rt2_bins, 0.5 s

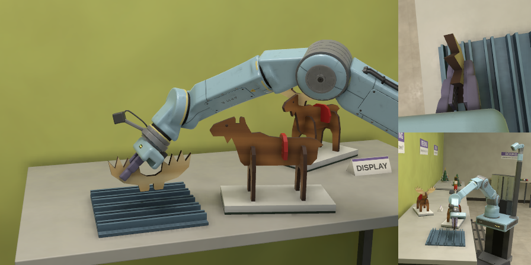R 822 125 113, 54 45 -71, 64 -77 0, 8. Base. Camera 254 1091 478, 36 -90 -24, -93 -37 0

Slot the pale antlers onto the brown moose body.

0 98 110 209 128 127 173 255 128 128 128
